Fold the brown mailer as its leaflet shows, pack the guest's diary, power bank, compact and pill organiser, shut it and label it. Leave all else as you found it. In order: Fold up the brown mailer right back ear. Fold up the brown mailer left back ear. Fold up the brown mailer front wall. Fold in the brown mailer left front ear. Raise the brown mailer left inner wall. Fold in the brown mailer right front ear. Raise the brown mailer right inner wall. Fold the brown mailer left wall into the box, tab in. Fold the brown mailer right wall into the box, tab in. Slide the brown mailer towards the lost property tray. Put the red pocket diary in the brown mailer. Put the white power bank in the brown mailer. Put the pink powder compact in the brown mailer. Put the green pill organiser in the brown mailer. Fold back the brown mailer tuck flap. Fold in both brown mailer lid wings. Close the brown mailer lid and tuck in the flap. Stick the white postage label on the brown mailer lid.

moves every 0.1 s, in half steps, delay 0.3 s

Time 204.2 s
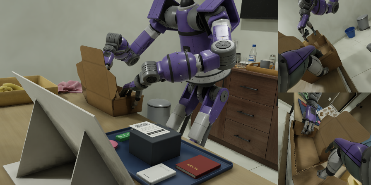C514 R462579600482598493483490402046t515505623i515589624m506543574r490540566e491563693 L497599558489598514559517421028t516461623i521418625m504418624r488419621e584536532

R511498506497534493500
R511498506497536493500
R512496507497536493500
R511496506496534491500
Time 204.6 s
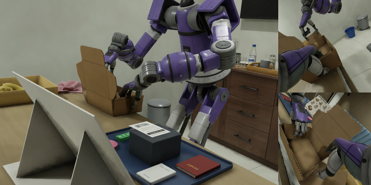C514 R464579601485599494458488410047t515504623i515589624m506543574r490540566e496567691 L497599558489599514559517421028t516461623i521418625m504418624r488419621e584536532

R511498506497532493500
R511498504497528495500
R508498503497522495500
R505500502498514496500
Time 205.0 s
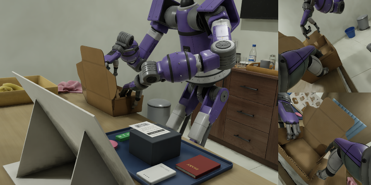C514 R467578603490599494436489424047t515504623i515589624m506543574r490540566e501571687 L497599558489599514559517421028t516461623i521418625m504418624r488419621e584536532

hold
hold
hold
Rt500499500i500501500m500500501
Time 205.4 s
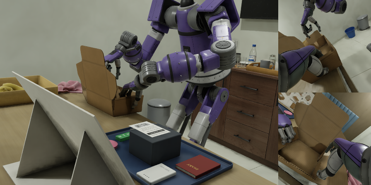C514 R469578603493599493424490436047t515504623i515589624m506543574r490540566e505573684 L497599558489599514559517421028t516461623i521418625m504418624r488419621e584536532

Rt500496501i501505501m500501512r500499505
Rt500490501i504510501m499512533r499500525
Rt500488500i505513500m498542546r498526550
Rt500488499i505508500m499554536r498555549
Rt500493499i503506499m500543515r498563526
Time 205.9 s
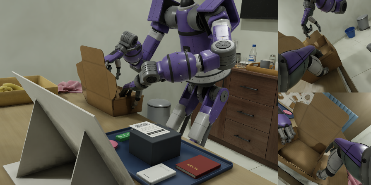C514 R469578603492599493424490436049t515503623i515591624m506543578r490540567e505573684 L497599558489599514559517421028t516461623i521418625m504418624r488419621e584536532

Rm500525502r500534506
Rr500517497
hold
Rm500502500
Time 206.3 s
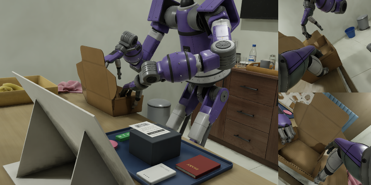C514 R469578603492599493424490436096t515488623i521604625m504595626r488590624e505573684 L497599558489599514559517421028t516461623i521418625m504418624r488419621e584536532

hold
hold
hold
hold
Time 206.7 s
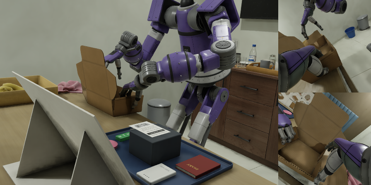C514 R469578603492599493424490436096t515488623i521606624m504606626r488607621e505573684 L497599558489599514559517421028t516461623i521418625m504418625r488419621e584536532

hold
hold
hold
hold
hold
hold
hold
hold
hold
hold
hold
hold
hold
hold
hold
hold
hold
hold
hold
hold
hold
hold
hold
hold
hold
hold
hold
hold
hold
hold
hold
Li499524495m500509499r501506499
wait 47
Lt505465479r499505499
hold
R498510501 Lt503471485i499520497m500507500r500504500
R496528502 L500502500t502479490i499515498m500505500r500503500
R496542502501498502500 Lt501486494i500510499m500502500r500502500
R496546500e508502523 Lt500493498i500506500m500500501r500501500
R495538498 Lt500496499i500504500
R495528498 Lt500497499i500504500m500499500r501500500
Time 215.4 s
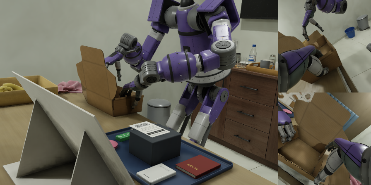C514 R468581604492599493424490436096t515488623i521606624m504606626r488607621e506573685 L497599558489598514559517421029t516462623i520418625m504417625r488419621e584536532

R496518497 Lt500498500i500503500
Lt500499500
Lt499500500i500502500m500501500r500499500
hold
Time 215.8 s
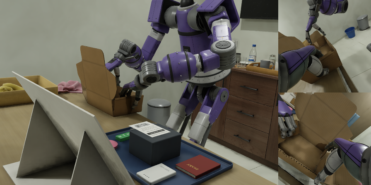C514 R467588603492599493424489435096t515487623i521606624m504606626r488607621e508574689 L497599558489598514559517421033t516464623i521416625m504416626r488418621e584536532

Lt500501500
Li500502500m501500500
Rt500502500 Lm500499500
Lm500501500
Rm499501499
Lt500501500m500501500
Rt500502501 Li500502500
Rt500503501
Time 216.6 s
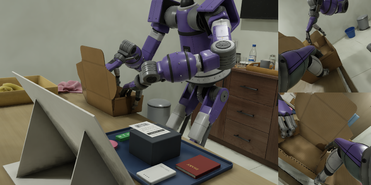C514 R467589603491599493425489435096t515488622i521606624m504606625r488607621e508574689 L497599558489598514559517421035t516465624i521415625m504415625r488417621e584536532

Rt500504501m500501501
Rt500504501 Lr499500500
Rm501500501
Rt500502500m501499500
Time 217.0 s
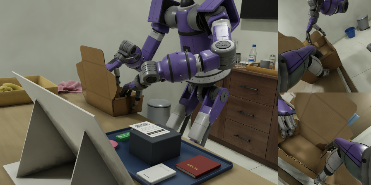C514 R467589603491599493425489435096t515488623i521606624m503607624r488607621e508574689 L497599558489598514559517421036t516466624i521416625m504415625r488417621e584536532

hold
Rm500498500
hold
hold
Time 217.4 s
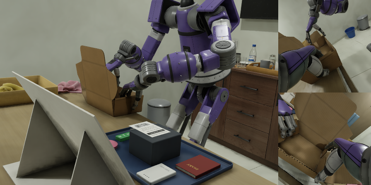C514 R467589603491599493424489435096t515491623i521606624m504608625r488607621e508574689 L497599558489598514559517421036t516466624i521416625m504415625r487417621e584536532

Rm500499501
Rm500499501
hold
hold
hold
hold
Rt501501500
hold
Rm500499500
hold
hold
hold
hold
hold
hold
R500502500
hold
hold
Rt500501500
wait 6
Rm499498500
hold
hold
Rt499500500
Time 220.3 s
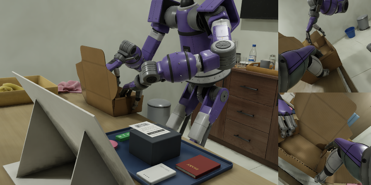C514 R467589603491599493425489435096t516492622i521606624m504607625r488607621e508574689 L497599558489599514559517421036t516466624i521416625m504415625r487417621e584536532

hold
Rm501500500
Rt500498501m501500501
Rt500497501
Rt500497500
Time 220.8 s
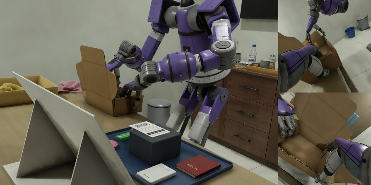C514 R467589603491599493424489435096t515491622i521606624m503605625r488607621e508574689 L497599558489599514559517421036t516466624i521416625m504415625r487417621e584536532

Rm500501500
hold
R499504498
R501508497t500503501i500497501m500498500r500497500
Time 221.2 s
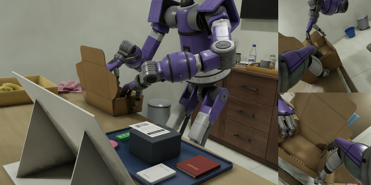C514 R467589603491599493424489435096t515488623i521606624m504605626r488607621e508574689 L497599558489599514559517421036t516466624i521416625m504415625r487417621e584536532

R501508497501500497500
R501508497503500496500t500504501i500496501m500499500
R499508498505500496500t500504501i500497501r500496500
R499508498506500493500t500508502i500495501m500499500r500494500
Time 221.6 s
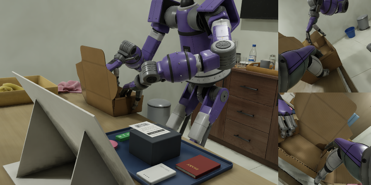C514 R467589603491599493425488435096t515488623i521604624m504605625r488605621e508574689 L497599558489599514559517421036t516466624i521416625m504415625r487417621e584536532

R499508498t500512503i500494502m500498501
R499508498504500494500t501512503i499494502m500498501
R500506500505500496500t501509502
Rt501507501i500496500m500497500r500498500
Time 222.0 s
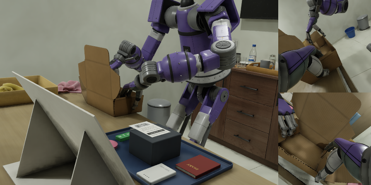C514 R468590603494600495424492435092t514494625i521599626m504603625r488599621e508574688 L497599558489599514559517421036t516466624i521416625m504415625r487417621e584536532

hold
hold
Rt500502500 Lt499499500
Rt500502500i500499500m500499501r500499500
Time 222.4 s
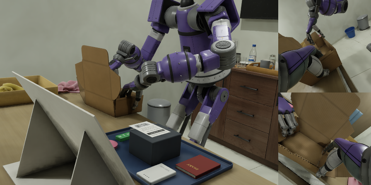C514 R468591603495600497424494435077t515504627i521592628m504600625r488597621e507574687 L497599558490599514559517421036t516467624i521416625m504415625r487417621e584536532

hold
Rm500499500
hold
L500500500
Rt500501500m500499500r500499500
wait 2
R497474499t500497499i500501499m500501500
R491452495t500494499i500503499m500502500
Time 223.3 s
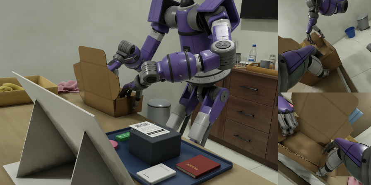C514 R468591603496600497424495435073t515506627i521591627m504598626r488595621e507574687 L497599558490599514559517421036t516467624i521416625m504416625r487417621e584536532

R473458484501498497500t500496499m500501500r500499500
R453484475503498496500i500501500r500503500
R442498470503498496500
R445502473503496496500t500495499i500502499m500501499
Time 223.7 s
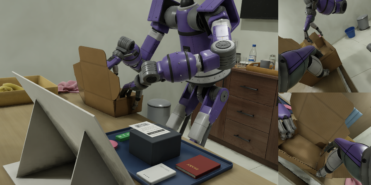C514 R467584602496600497424495435078t515503626i521593626m504599626r488595621e505573685 L497599558490599513559517421037t516467624i521416625m504416625r487417621e584536532

R468502484t501500500i500500499m500499500
Rt500496499i500503499
Rt500497499m500498500
Ri500502500
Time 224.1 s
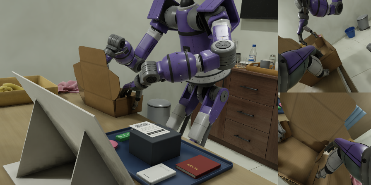C514 R456584597499600499426499433082t515500625i521595626m504599625r488597621e498569677 L497599558490599514559517421037t516467624i521416625m504416625r487417621e584536532

R498500501
hold
hold
hold
R500510500500502500500
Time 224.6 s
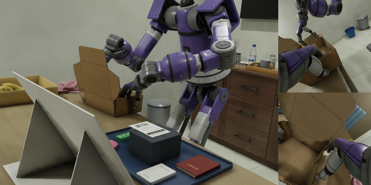C514 R455584597499600499426498433085t515497624i521597625m504597625r488597621e497569677 L497599558490599514559517421037t516467624i521416625m504416625r487417621e584536532

R500518500
R502518499500502500500
R500512500t500502500i500498500m500498500r500498500
R500508500t500506501i500497501m500499500
R503510501i500497501m500499500r500496500
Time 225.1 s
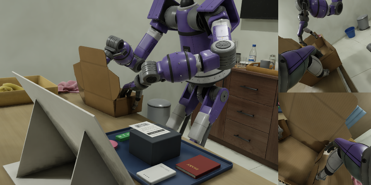C514 R455586597499600499425498434085t515497624i521597625m504597625r488597621e498569677 L497599558490599514559517421037t516467624i521416625m504416625r487417621e584536532

R503512501t501505501i500497500m500499500
Rr500495500
R504512503502502499500m500499500
R504514503m500498500
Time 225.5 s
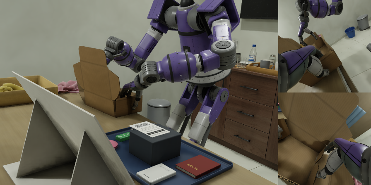C514 R455586596498600499425498434078t514502625i521595626m504596625r488594621e498570677 L497599558490599514559517421037t515467624i521416625m504416625r487417621e584536532

Ri500497501
hold
Rt500500499i500496500
R504514503501500497500
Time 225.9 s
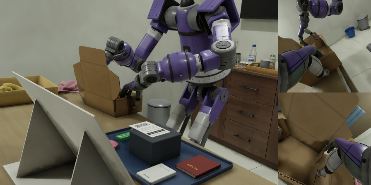C514 R455587596498600499424498435074t515505625i521595625m504594625r488590621e499570677 L497599558490599514559517421037t515467624i521416625m504416625r487417621e584536532

hold
R502512504t500501500i500493501m500497500
hold
Rt500502500i500493501m500497500
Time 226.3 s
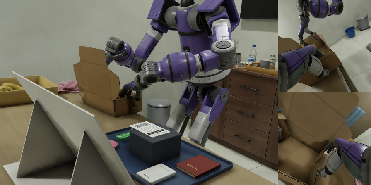C514 R455587596498600498424497435073t515506625i521595625m504593625r488590621e499570677 L497599558490599514559517421037t515467624i521416625m504416625r487417621e584536532

Rt500501500m500498500
Rt500499500i500497500
hold
hold
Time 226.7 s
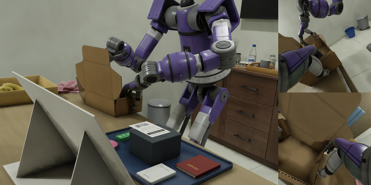C514 R455587597498600498424498435068t515507624i521591625m504590625r488590621e499570677 L497599558490599513559517421036t515467624i521416625m504416625r487417621e584536532

R504510503504500498500t500498500
R504510505505500496500
R506510504506500495500
R506508504506500493500
Ri500498500
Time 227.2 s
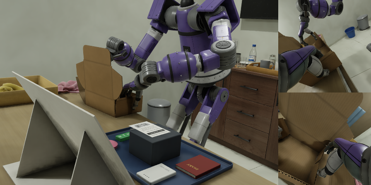C514 R455587597499600499424498435068t515507624i521591625m504589625r488590621e499570677 L497599558490599514559517421037t515467624i521416625m504416625r487417621e584536532

R504508503
hold
hold
hold
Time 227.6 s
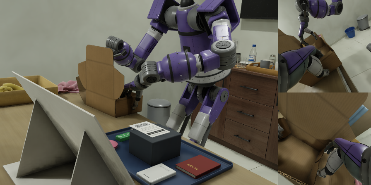C514 R456587597502600501424502435068t515507624i521591625m504589625r488590621e498570676 L497599558490599514559517421037t515467624i521416625m504416625r487417621e584536532

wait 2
L503502501496488497500t501488497i500506500m500503500r500502500
L503502501496478495500t503474490i500515499m500508499r500504500
L502504504493482494500t505463480i500523496m500512497r501506500
L497504504493494494500t505466480i499522495m500510497r501507499
R501508502 L495502503493500494500t503477487i499518495m500509498r500506499
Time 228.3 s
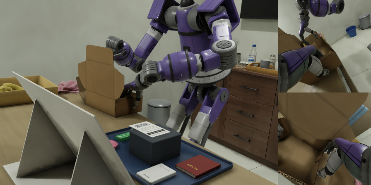C514 R456587597502600501424502435069t515507624i521591625m504589625r488590621e498569676 L497599558490599511564515424031t515464624i521418625m504417625r487418621e585536531

L496504502493500494500t503481490i499519495r500506499
L497504504492500493500t503480489i500520494m500507499r500505500
L497504504492500493500t503478487i500521493m500508498r500505500
Lt504477486i500522493
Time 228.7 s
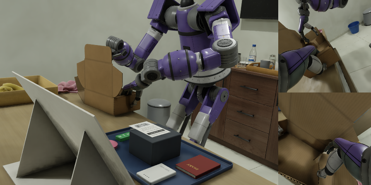C514 R456587597502600501424502435070t514505624i520591625m504589625r488590621e498570676 L498600558494600506568509427003t516447618i520429624m504428623r488426620e586534531

Lt504476485m501508498r500504499
L500498500504500503500t504475485r500504499
L501496497507500506500
L503496496511500508500
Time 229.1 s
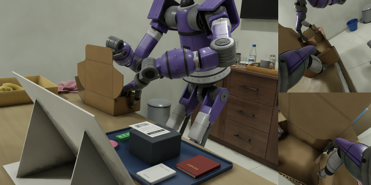C514 R456587597502600501424502435069t515506624i521590625m504589625r488590621e498570676 L498601558497600502568504427003t516448619i521430624m504429623r488429621e584534530

L503496496511500510500
L503496496513500514500t503477486i499523493m500509497r500505499
L503496496513500514500
L503496496512500512500
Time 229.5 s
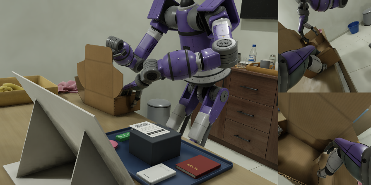C514 R456587598502600501424502435070t514505624i521590625m504589625r488590621e498570677 L498600558493599508568511427003t517447620i521430625m505429624r488428621e585534531

L501494497511500510500
L499494498509500509500
hold
hold
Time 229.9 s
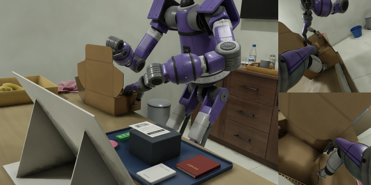C514 R456587597502600501424502435069t515505624i521589625m504589625r488590621e498570677 L498600558485598516566521428003t516448620i521431625m504430624r487429621e589537531

L499496503t503475485i499520493r501505499
hold
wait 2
Lt502476485m500507496r500505498
L497494504
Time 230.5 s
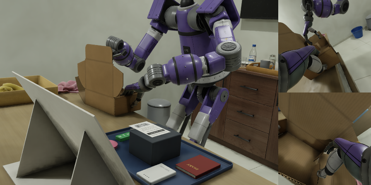C514 R456587597502600501424502435069t514505624i521589625m504589625r488590621e498570677 L498600557484597517566523429003t516449621i520432624m504431624r488430621e590537532

hold
hold
L499496503t503476486
hold
hold
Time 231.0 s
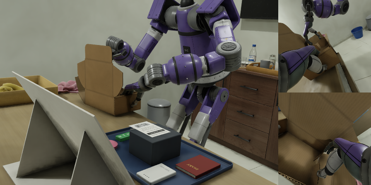C514 R456587597502600501424502435069t514505624i521589625m504589625r488590621e498570677 L498599558484597517566523429003t516450621i520432624m504431623r487430621e590537532

L497500504495500494500
L496500506484500485500e478476490
L494502507477500480500
L495506504476498478500
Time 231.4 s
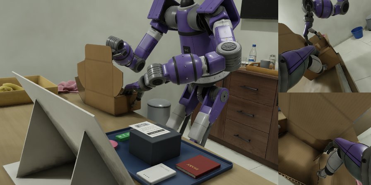C514 R456587597502600501424502435069t514505624i521589625m504589625r488590621e498570677 L498599558485597517566523429003t516450621i520432624m504431623r487430621e590537532

L496506502479498479500
L498504501482500486500t502474486i500520493m500509497
L500504500489500492500
Lt503472484
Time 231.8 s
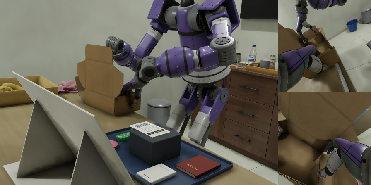C514 R456587597502600501424502435069t514505624i521590625m504589625r488590621e498569677 L498600559499600501568501427003t516450621i520432624m504431623r487431620e583532530

L499500498
hold
hold
hold
hold
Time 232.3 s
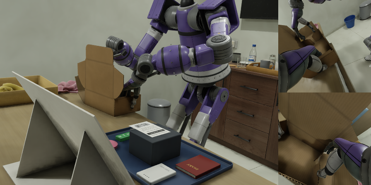C514 R456587597502600501424502435069t515506624i521590625m504589625r488590621e498569677 L498600559505600495568494427003t516450622i520432624m504432623r487431620e580531530

L500502496
L502504495
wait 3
L501502497t501485493i501511497m500505498r500502499
L499500498t500501500i500501500m500501500r500501500
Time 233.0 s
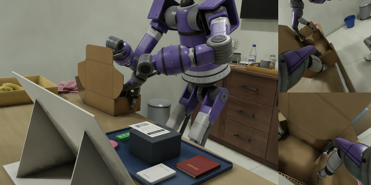C514 R456587598502600501424502435069t515506624i521590625m504589625r488590621e498569677 L498600558504600495568494427003t516450622i520432624m504431623r487431620e580531530

L499498498i500499500m500499500r500499500
L498498501501500502500t500501500i499499500m500499500r500498500
L497498504504500503500r500499500
L495498504504500505500
L495496504505500506500
L495492504507500506500t500497498
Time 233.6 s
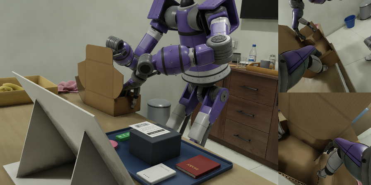C514 R456587597502600501424502435069t515506624i521590625m504589625r488590621e498570676 L497600558504600496568494427009t516453623i520429625m504429623r487429620e580531530

L494478507t500495498
L492462506t500494497
L491444504t500492497i500502499m500501499e498472490
L491436500t500491497e499468487
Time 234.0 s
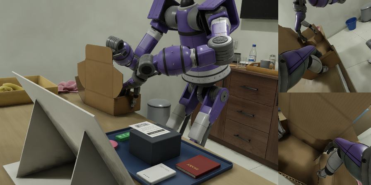C514 R456587597502600501424502435069t514505624i521590625m504589625r488590621e498570676 L497598559500600500568500427013t515457624i519429625m504429623r487429620e581532530

Rt501499500i501498501m500501500 L495442494t500491497e502472490
L502454490i501502500
Rt500499500i502497501 L508474485
L515498484t501494498m500502500
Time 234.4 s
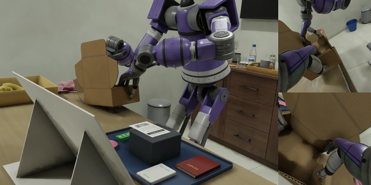C514 R456587598501600500424501435071t515505624i519592625m504589625r488590621e498570677 L495587560500600500568500427009t515453622i519429624m504429623r487428621e581527528

Ri501500500 L510514489m500503499r500502499
Ri500501500 L505522496i500503499
L500524500t500495497i500504499r500502499
L500520500i499504499
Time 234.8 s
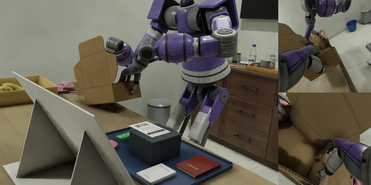C514 R456588598502600501424503435070t515504624i521589626m504590625r488590621e499570677 L497583557500600500568500427008t516452622i520429625m504428623r487428621e583525527

L500512500r501502500
L500504500t500495498
L500488500
L500476500m501502500
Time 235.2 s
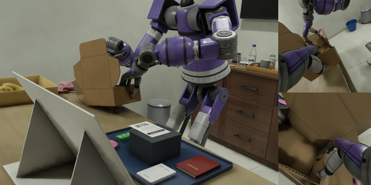C514 R456588598502600502424503435071t515504624i521590626m504590625r488590621e499570677 L497588557500600500568500427008t516452622i520429624m504429623r487429620e583526528

L500468500
L500472500r500501500
L500482500
Li501504500r499501499
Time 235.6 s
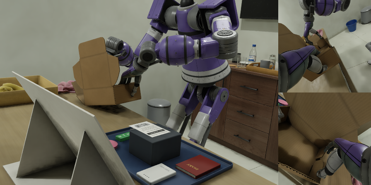C514 R456588598502600502424503435071t515504624i521590626m504590625r488590621e499570677 L497585557500600500568500427007t516452622i519430624m504429623r488429620e583526528

hold
Lm499502500
Lr500501500
hold
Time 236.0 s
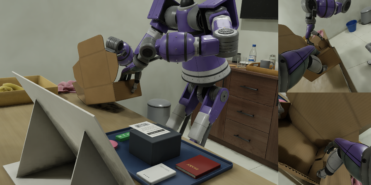C514 R456588598502600502424503435071t515504624i521590626m504590625r488590621e499570677 L497582557501600500568500427008t516452622i520430624m504429623r487429620e584524527

Lm500502499
Li499503499
hold
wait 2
Lr501501500
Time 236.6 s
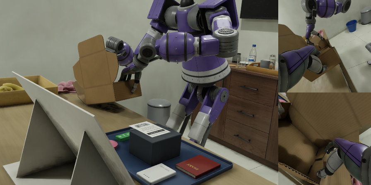C514 R456588598502600502424503435071t515504624i521590626m504590625r488590621e499570677 L497582557501600500568500427008t516452622i520430625m504430623r487429620e584524527

hold
L499498503t499494498m501501499
hold
Lt500493498i501503500
L500500500
R500496500t500499500r500501500
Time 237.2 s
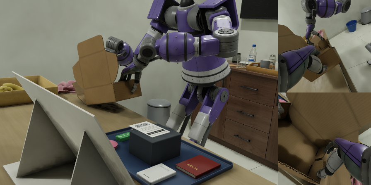C514 R456588598502600502424503435071t515504624i521590626m504590625r488590621e499570677 L497582557501600500568500427008t516452622i519430624m504430623r488429620e583524527

R503470501 Li500504499r500501500
R504442503500498500500 L502502499m499502499
R506428504498488501500 L505510496t500494497r499501499
R509434505495480503500 L507522492
